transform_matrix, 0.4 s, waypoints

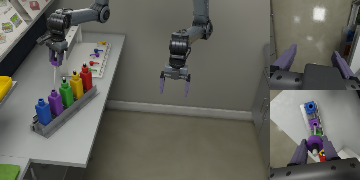R 504 -216 377, 10 -16 -98, 4 -99 17, 39. L 343 352 359, 16 7 -99, 42 -91 0, 94. Base. Camera 1325 870 1183, -64 -48 -60, -60 80 1
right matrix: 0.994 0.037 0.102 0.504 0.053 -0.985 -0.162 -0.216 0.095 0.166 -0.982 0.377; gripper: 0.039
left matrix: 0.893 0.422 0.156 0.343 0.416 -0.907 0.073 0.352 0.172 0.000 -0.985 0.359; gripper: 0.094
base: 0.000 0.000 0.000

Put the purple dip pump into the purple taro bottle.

right matrix: 0.999 0.045 0.006 0.524 0.045 -0.998 -0.044 -0.246 0.004 0.044 -0.999 0.262; gripper: 0.030
